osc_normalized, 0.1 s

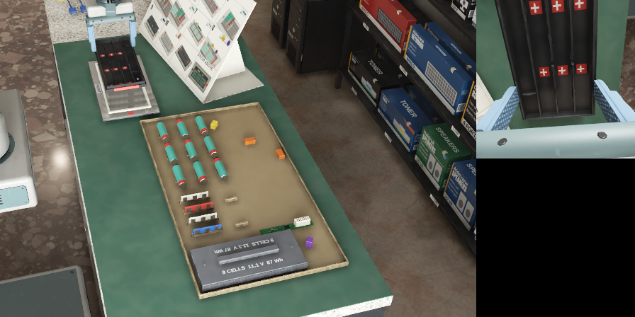R 417 262 150, 1 0 -100, -100 1 -1, 90. Base. Camera 219 -1300 1105, 25 71 -65, 95 -30 4

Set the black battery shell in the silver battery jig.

[0.026, 0.104, -0.104, 0.000, 0.000, 0.000, -0.46, 0.000, 0.000, 0.000]
